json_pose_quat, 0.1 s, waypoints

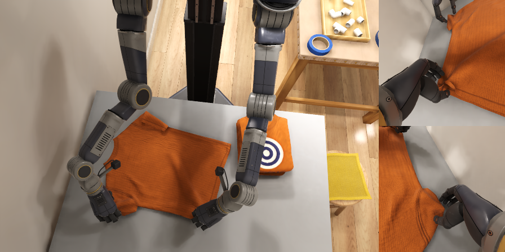R 650 -251 813, 0 0 -100, 82 57 0, 43, tips 15 17 124, 21 76 125, 4 76 125, -13 73 122, -28 75 110. L 629 87 812, 0 0 -100, -53 85 0, 43, tips 15 -17 124, 21 -76 125, 4 -74 125, -13 -72 122, -28 -75 110. Base. Camera 739 56 1890, -38 -6 -92, -13 99 -1
{"right": {"position": [0.650, -0.251, 0.813], "rotation": [0.001, -0.463, -0.886, 0.001], "gripper": 0.043, "thumb": [0.015, 0.017, 0.124], "index": [0.021, 0.076, 0.125], "middle": [0.004, 0.076, 0.125], "ring": [-0.013, 0.073, 0.122], "little": [-0.028, 0.075, 0.110]}, "left": {"position": [0.629, 0.087, 0.812], "rotation": [0.001, -0.275, 0.961, 0.001], "gripper": 0.043, "thumb": [0.015, -0.017, 0.124], "index": [0.021, -0.076, 0.125], "middle": [0.004, -0.074, 0.125], "ring": [-0.013, -0.072, 0.122], "little": [-0.028, -0.075, 0.110]}, "base": [0.000, 0.000, 0.000]}

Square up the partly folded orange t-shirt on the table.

{"right": {"thumb": [0.015, 0.018, 0.125], "index": [0.021, 0.075, 0.125], "middle": [0.004, 0.075, 0.125], "ring": [-0.012, 0.076, 0.122], "little": [-0.027, 0.077, 0.110]}, "left": {"position": [0.629, 0.087, 0.813], "thumb": [0.015, -0.018, 0.124], "index": [0.021, -0.075, 0.125], "middle": [0.005, -0.076, 0.125], "ring": [-0.012, -0.075, 0.122], "little": [-0.028, -0.077, 0.109]}}
